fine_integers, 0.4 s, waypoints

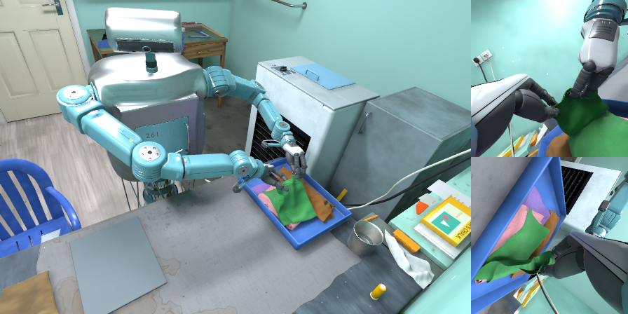R 495 319 120, 72 52 -45, -67 71 -24, 1, tips 13 38 126, 21 51 126, 2 56 128. L 480 394 135, 70 -20 -68, -67 12 -73, 0, tips 18 -39 125, 23 -52 126, 3 -44 124. Base. Camera 945 -253 814, -62 46 -64, 53 84 9
49472,31903,11975,-8936,18416,2216,66,1349,3762,12568,2084,5093,12561,172,5564,12832,48023,39384,13500,-15847,19653,-8962,0,1759,-3923,12491,2314,-5239,12634,302,-4434,12405,0,0,0

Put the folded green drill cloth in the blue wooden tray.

48410,31833,10240,-9598,18023,1943,49,1814,6655,11284,1956,3436,11793,459,4024,12061,46459,39854,11465,-15879,19647,-8924,0,1782,-6451,11383,1862,-3171,11649,459,-3873,12039,-1,-1,0
